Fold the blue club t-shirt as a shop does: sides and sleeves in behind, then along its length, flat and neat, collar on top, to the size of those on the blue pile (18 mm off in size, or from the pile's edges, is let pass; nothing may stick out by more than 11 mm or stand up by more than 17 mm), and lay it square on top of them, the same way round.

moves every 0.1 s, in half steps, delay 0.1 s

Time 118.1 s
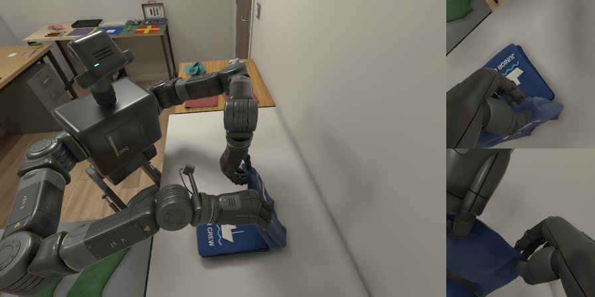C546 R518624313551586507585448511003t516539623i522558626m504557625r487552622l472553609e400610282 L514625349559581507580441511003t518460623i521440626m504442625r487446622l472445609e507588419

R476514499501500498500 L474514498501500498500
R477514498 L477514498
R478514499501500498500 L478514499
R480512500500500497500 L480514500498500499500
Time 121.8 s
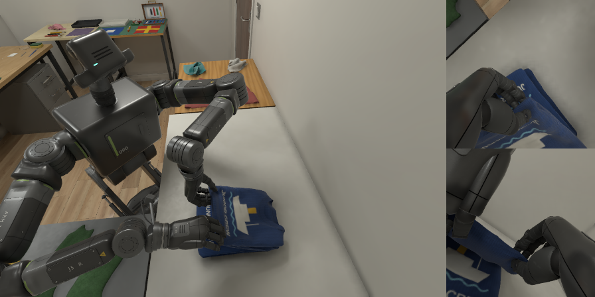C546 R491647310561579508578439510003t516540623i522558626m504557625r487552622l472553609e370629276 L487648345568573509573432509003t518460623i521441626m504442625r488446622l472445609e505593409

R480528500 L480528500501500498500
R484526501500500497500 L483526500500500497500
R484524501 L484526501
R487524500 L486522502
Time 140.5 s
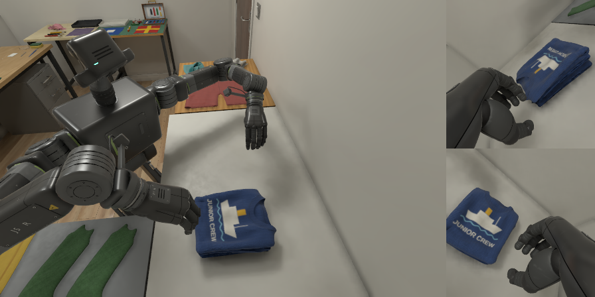C546 R470613307495600499599505513032t515523624i521570625m504571625r487571622l473573609e379592280 L522636389499595468505532595032t515476624i521430625m504430626r487429622l472427609e498615497

hold
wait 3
L497498500
R496498499 L496498499
R494498498 L494498498
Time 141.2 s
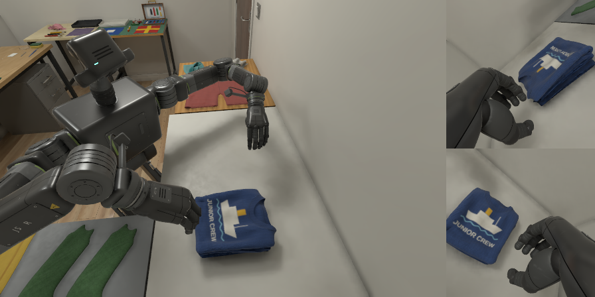C546 R470613307495600499599505513032t515523624i521570625m504571625r487571622l473573609e380592280 L522637389499595468504532595032t515476624i521430625m504430626r487429622l472427609e498615498

R494498498
hold
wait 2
Lt505498501i500496501m500499500
Lt529485498i501477500m500488503r500495501l500499500
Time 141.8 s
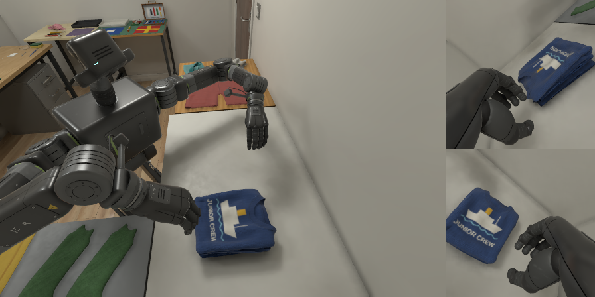C546 R470613307495600499599505513032t515523624i521570625m504571625r487571622l473573609e380592280 L522637389499595468504532595032t515476624i521430625m504430626r487429622l472427609e498615498

Lt548465485i503454492m499458501r499475502l497491499
Lt545448468i505444479m500440492r497456496l494479496
Lt518441457i504457476m500441478r496445483l491464487
Lt493454465i503476482m501465481r497459480l492464481
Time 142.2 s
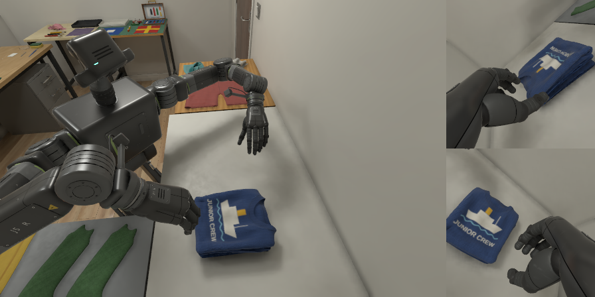C546 R470613306495600500599505513032t515523624i521570625m504571625r487571622l473573609e380592280 L522637389499595468504532595043t564443610i524383618m503387627r486402624l469417608e498615498

Lt486474480i501489490r499478485l495475482
Lt489490494i501495494m500491491r499490491
Lt494497499i500498497r499493493l499495494
Rt505502500i500505501m500501500
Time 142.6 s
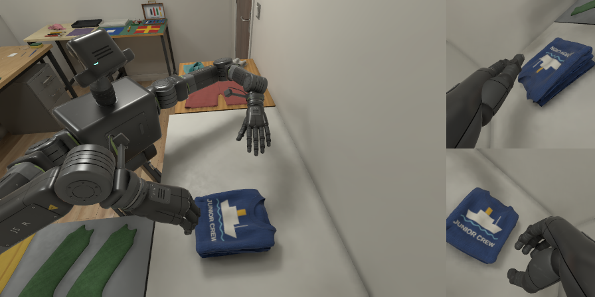C546 R470613306495600500599505513032t515523624i521570625m504571625r487571622l473573609e380592280 L522637389499595468504532595028t559398575i527358598m504351607r483360603l461380588e498615498

Rt529515497i501524500m500513503r500505501l500501500 Lt499499499
Rt548535485i503548491m500541502r499519502l497510500 Lr500499499
Rt545552469i504555479m500559492r497547495l492526494
Rt517559458i504545473m500558478r496560481l489540483
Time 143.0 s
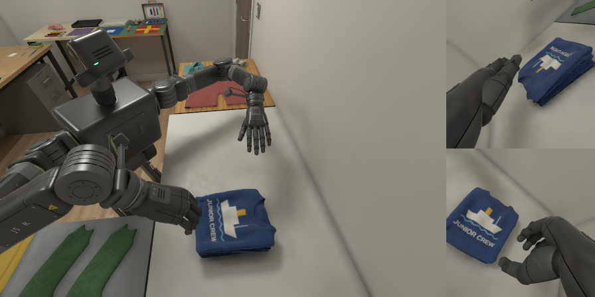C546 R470613306495600499599505513040t546538621i523597625m504589629r487579623l472576609e380592280 L522637389499595468504532595029t556396574i527357597m504347602r482356598l460378585e498615498

Rt491548463r497548476l492533482
Rt487526480i501509491r498524482l496522483
Rt491510492i501504496m501507494r499508491
Rt495503500i500502498r500503496l499504495
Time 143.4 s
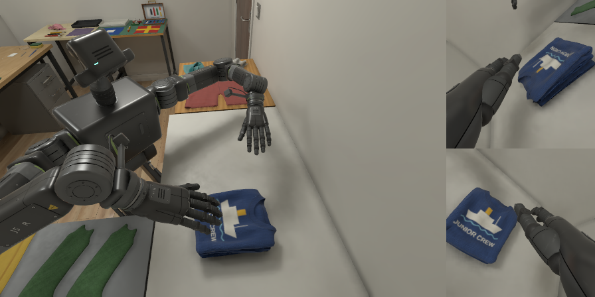C546 R470613307495600500599505513028t561601575i526641599m504646608r483642602l461618590e380592280 L522637389499595468504532595029t556396574i527357597m504347602r482355598l460378585e498615498

R500502500t497501500i500501499m500504497e500492503 L495498496
R504508501500500497500m500504497e500500500 L489500492499500502500
R510514503499500494500t496502500e501506498 L482502487497498500500
R515518504500502493500t494502500 L477504483497496500500e501496498
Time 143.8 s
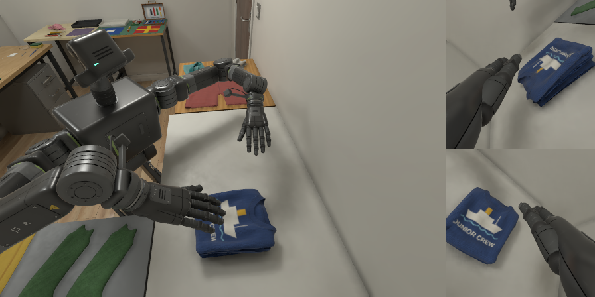C546 R471614307495600499599505513030t557603574i527643597m504653603r482644598l460622585e380592280 L521637389499595468504532594029t556396574i527357597m504347602r482355598l460378585e498615497

R518522503502502491500t499500500 L473506480498496499500e502492497
R521528505501500488500 L468506476498496499500
R524536505502500487500t503499500 L465512474496496499500
R526538505502502487500 L463512473496494499500
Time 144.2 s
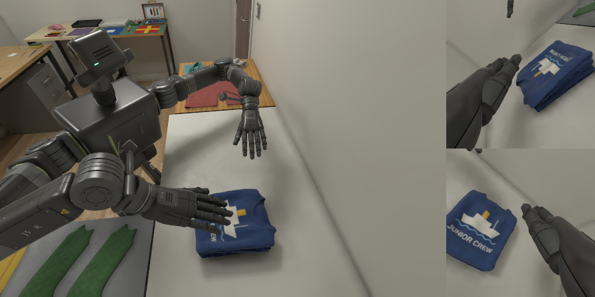C546 R475618307501600500599499512029t554604574i527643597m504654602r482644598l460622585e380594279 L517638385500594466502534594029t556396574i527357597m504347602r482355598l460378585e499615497

R528540506501502486500 L461516471496494499500
R530542507502502484500 L458516469497494500500
R530546507502502484500 L458520466497494500500
R531548505502502484500 L456520465496494499500
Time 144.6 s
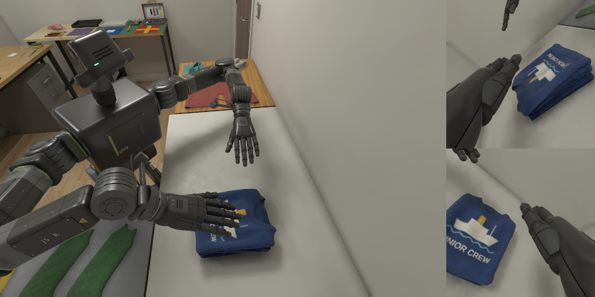C546 R482627309512599501599488511029t555604574i527643597m504654602r482644598l460622585e381601278 L509642378501593464498536593029t556396574i527357597m504347602r482355598l460378585e501615494

R530550507500502483500 L456522465496494499500
R530550507501502481500 L453524465496494499500
R530552507501502481500e507532498 L453526465496494499500
R528554506503500482500e508534499 L455528467496492499500
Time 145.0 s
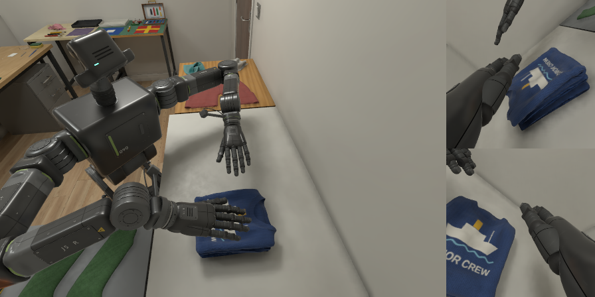C546 R489637310523597502597477509029t555604574i527643597m504654602r482644598l460622585e382608277 L501647371503592461494539592029t556396574i527357597m504347602r482355598l460378585e504617489

R528554506502500484500e508536499 L457530468496492499500
R528554506502502484500e508542499 L459530467496492499500
R525554506500502483500e507546500 L461532469494494498500
R522554507500502483500e506550502 L464532471496494499500
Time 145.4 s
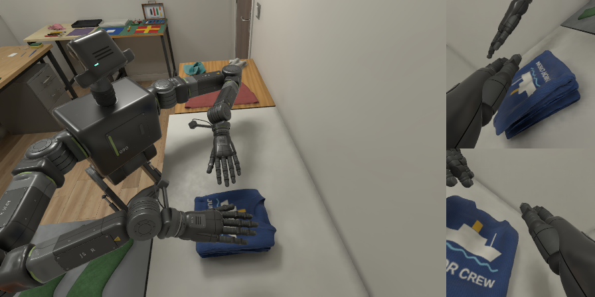C546 R494647311532595503594468509029t555604574i527643597m504654602r482644598l460622585e383613277 L494653365505591459490541591029t556396574i527357597m504347602r482355598l460378585e508620484

R520550507502502484500e508550503 L466532475496494499500
R520548507502502484500 L468534476496494499500e513534462
R516546505501500488500 L473534480496496499500
R515542504500500493500 L476532482
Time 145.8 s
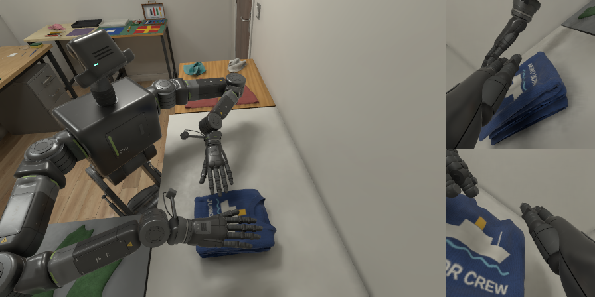C546 R499657312542591503591458507029t555604574i527643597m504654602r482644598l460622585e385623277 L487659360507590457486544589029t556396574i527357597m504347602r482355598l460378585e510627476

R512540501 L480532487
R509536502 L486530489
R506530502 L490526493
R502524501 L495522496
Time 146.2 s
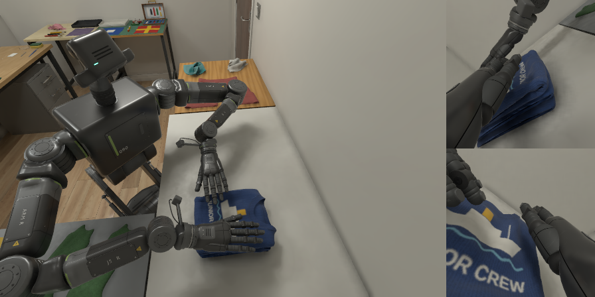C546 R502666312544590503589455507029t555604574i527643597m504654602r482644598l460622585e386630279 L483666357507589456485545588029t556396574i527357597m504347602r482355598l460378585e511633471

R499518502 L496518499
R497512500 L497514500
R499510502 L497510500
R500510500 L499510502
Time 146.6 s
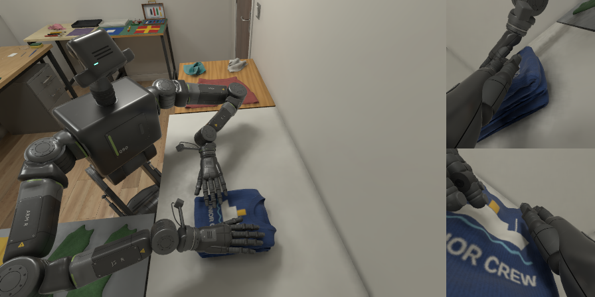C546 R503670313545589503589455507029t555604574i527643597m504654602r482644598l460622585e387632279 L483670356508589456486545588029t556396574i527357597m504347602r482355598l460378585e511636470

R499514502 L499512502
R497514500 L499516502
R497516500 L497516500
R498516499 L497516500
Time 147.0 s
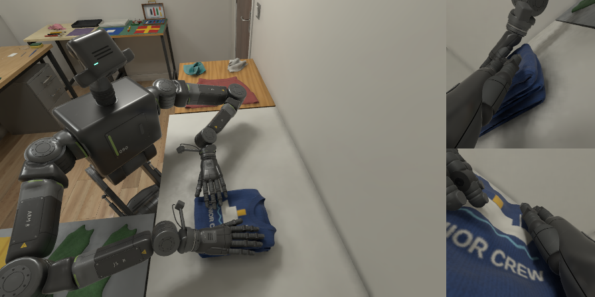C546 R503673313544590503589455507029t555604574i527643597m504654602r482644598l460622585e387634280 L483673356507589456486545588029t556396574i527357597m504347602r482355598l460378585e510637471

R499516502 L497516500
R499514502 L499516502
R499514502 L500514500
R497516500 L500514500
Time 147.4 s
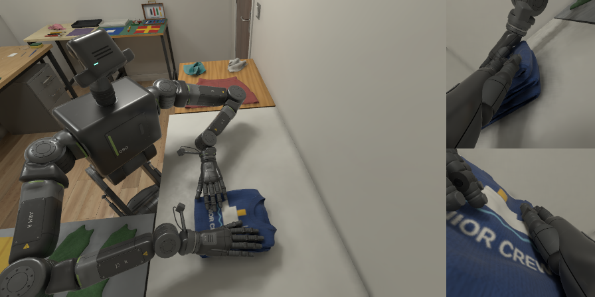C546 R503676313545589503589455507029t555604574i527643597m504654602r482644598l460622585e387637280 L483676356508589456486545588029t556396574i527357597m504347602r482355598l460378585e509639471

R497514500 L498512499
R497510500 L497512500
R500506500
R499504502 L499502502
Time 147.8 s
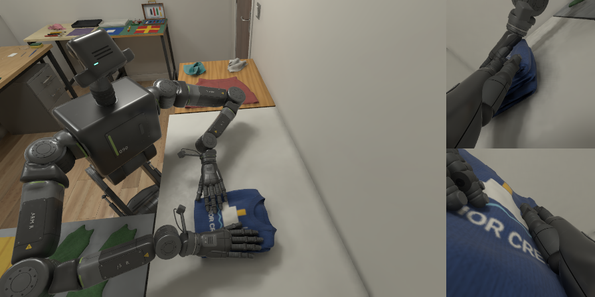C546 R502679313545589503589455507030t555604574i527644596m505654602r482644598l460622585e386639281 L483679356507589456486545588029t556396574i527357597m504347602r482355598l460378585e509641471

hold
Rm500500499
Ri500500501
Rm500500498
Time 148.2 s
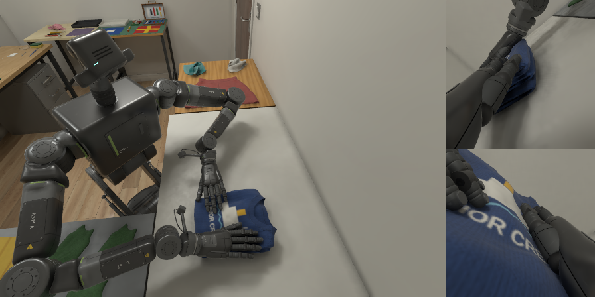C546 R503680313545589503589455507029t555604574i527644596m505653602r482644598l460622585e386639281 L483680356508589456486545588029t556396574i527357597m504347602r482355597l460377585e509641471

Rm500500498
Rm500500498
Ri500499500m500500497
hold
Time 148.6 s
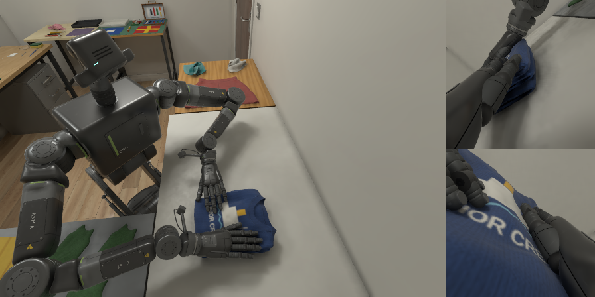C546 R503680313545589503589455507028t555604574i527644597m505651605r483644598l460622585e386639281 L483680356508589456486545588029t556396574i527357597m504347602r482355597l460377585e509641471

Rt501500501i500500499m499504491
Rm499504493
Rm500500501
Rt501499500m500499504
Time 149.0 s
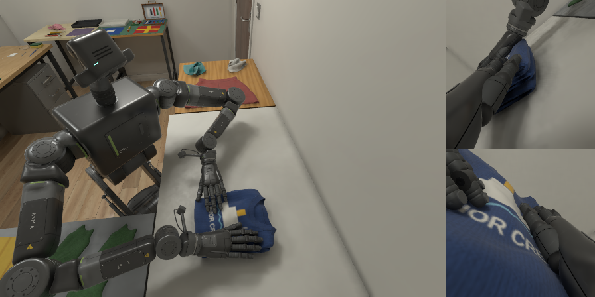C546 R502680313545589503589455507030t556604574i527643596m504655597r482644598l460622585e386639281 L483680356508589456486545588029t556396574i527357597m504347602r482355597l460377585e509641471

Rt500500501m500498504
Rm500498503
Rm500500501
Rt500501500
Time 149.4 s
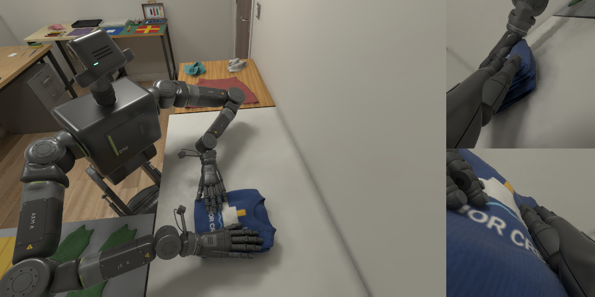C546 R502680313545589503589455507030t556603575i527644596m504653601r483644598l460622585e386639281 L483680356508589456486545588029t556396574i527357597m504347602r482355597l460377585e509641471

hold
Rt499501499
Rt501500499
Rt500500499
hold
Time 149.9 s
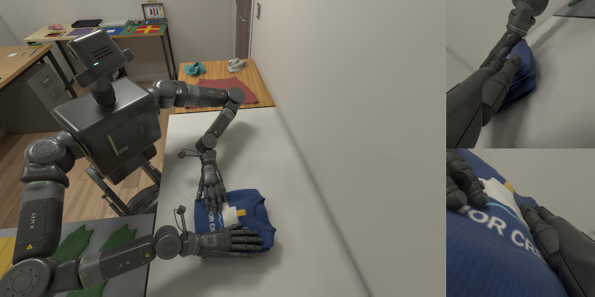C546 R503680313545589503589455507030t556604574i527644596m504654601r483644598l460622585e386639281 L483680356508589456486545588029t556396574i527357597m504347602r482355597l460377585e509641471

Rt499500500
hold
Rt500500501
hold
hold
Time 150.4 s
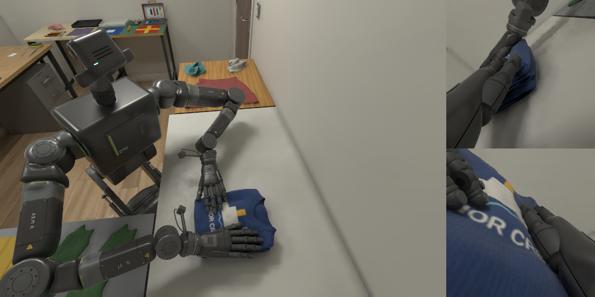C546 R502680313545589503589455507030t555604574i527644596m504654601r483644598l460622585e386639281 L483680356508589456486545588029t556396574i527357597m504347602r482355597l460377585e509641471

hold
Rt501500500
hold
Rt499500500
Rt497501500
Rt496501501
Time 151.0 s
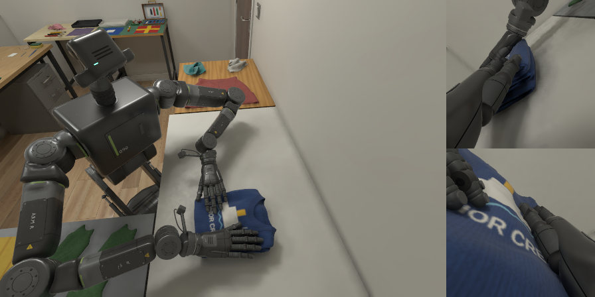C546 R503680313545589503589455507030t557604574i527644596m504654601r483644598l460622585e386639281 L483680356508589456486545588029t556396574i527357597m504347602r482355597l460377585e509641471

Rt499500500
hold
Rt502499500
hold
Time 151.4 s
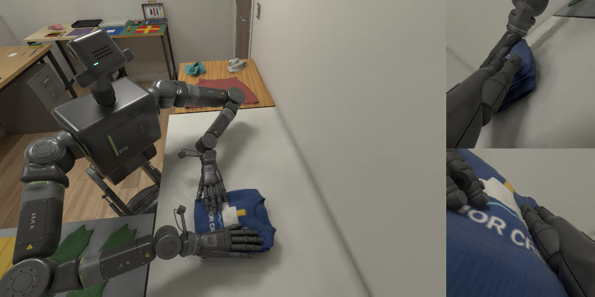C546 R502680313545589503589455507030t555604574i527644596m504654601r483644598l460622585e386639281 L483680356508589456486545588029t556396574i527357597m504347602r482355598l460377585e509641471

hold
Rt501500500
Rt501500500
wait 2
Rt501500500
hold
Rt499500500
R500500500t498501500 L497500500
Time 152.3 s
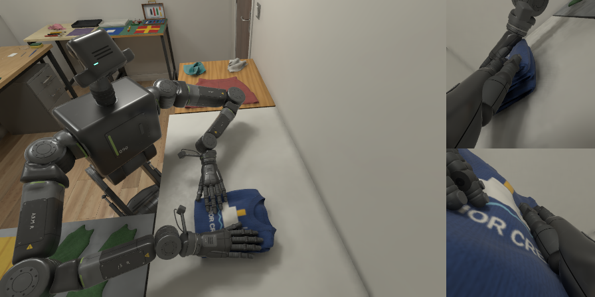C546 R503680313545589503589455507030t557603574i527644596m504654601r483644598l460622585e386639281 L483680356508589456486545588029t556396574i527357597m504347602r482355597l460377585e509641471

R500502500t497501500 L497502500
R498504499t496502500 L499504502e502498497
R497504500t499500500 L500504500e502496497
Rt501499500i500500501
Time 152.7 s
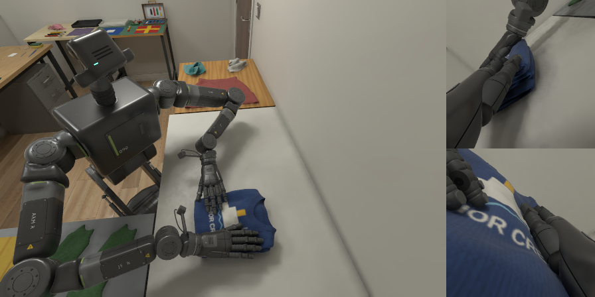C546 R503680313545589503589455507029t554605574i527644596m504654601r483644598l460622585e387640281 L483680356508589456486545588029t556396574i527357597m504347602r482355597l460377585e509642471

Rt502499500
Rt502499500
Ri500499501
hold
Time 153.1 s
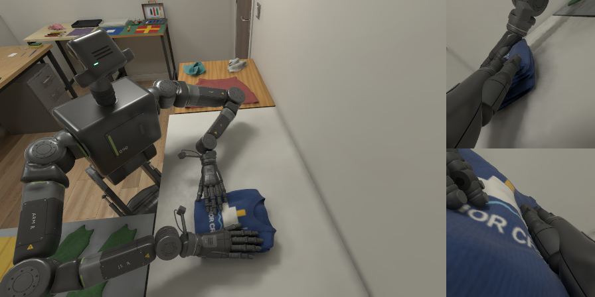C546 R503681313545589503589455507030t555604574i527644597m504654601r483645598l460622585e386640281 L483681356508589456486545588029t556396574i527357597m504347602r482355597l460377585e509641471

Rm501499501
R499494502t501500501 L497494500
R499488502i500499501 L497490500
R500482500 L499482502
R498478499 L499480502
R497476500i500500499 L499476502
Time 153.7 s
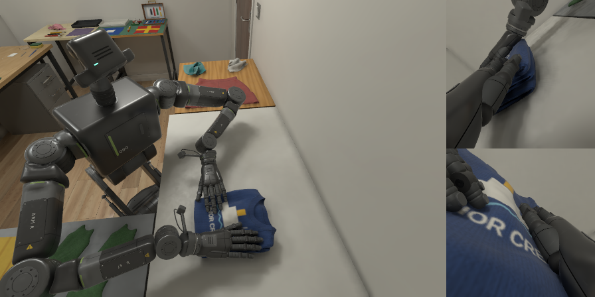C546 R503679313545589503589455507030t556603575i527643597m505653602r483645598l460622585e387639281 L483679356507589456486545588029t556396574i527357597m504347602r482355597l460377585e509641471

R497474500 L497474500
R499472502t499501500i500501499m499500500e505476494 L498474499
R499472502e505476494 L498472499
R499474502t500500499 L499474502
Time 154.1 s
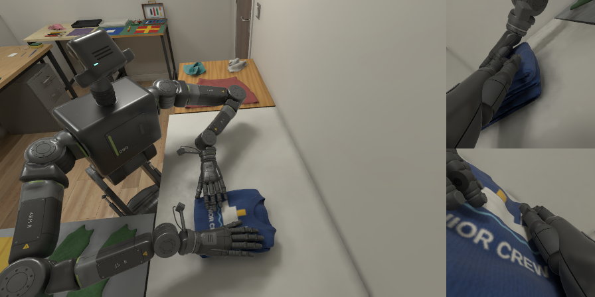C546 R503675313545589503589455507030t556604575i527643597m505653602r483645598l460622585e387636280 L483675356508589456486545588029t556396574i527357597m504347602r482355597l460377585e510638471

R497476500t497501500 L499476502
R498478499t496502500 L499480502
R497482500t496502500 L498482499
R497484500t499500500 L500484500
